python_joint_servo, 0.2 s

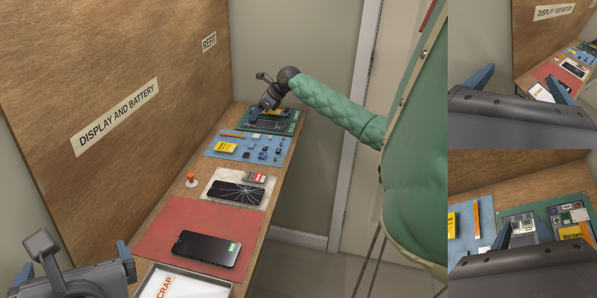R joints -5 21 32 95 43 -67 145, 623 -694 33, 64 5 -77, 8 -100 0, 47. L joints -17 9 13 140 56 -68 136, 534 234 283, 71 -59 -38, -67 -73 -13, 110. Torso joints 930. Base. Camera 192 428 665, 38 -75 -55, -91 -42 -6
right.servo_j([-0.092, 0.368, 0.564, 1.656, 0.758, -1.176, 2.524])
right.gripper.move(0.047)
left.servo_j([-0.298, 0.164, 0.229, 2.444, 0.975, -1.193, 2.380])
left.gripper.move(0.110)
torso.move(0.930)
base.move(0.000, 0.000, 0.000)

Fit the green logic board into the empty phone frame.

right.servo_j([-0.093, 0.365, 0.563, 1.648, 0.758, -1.168, 2.518])
right.gripper.move(0.044)
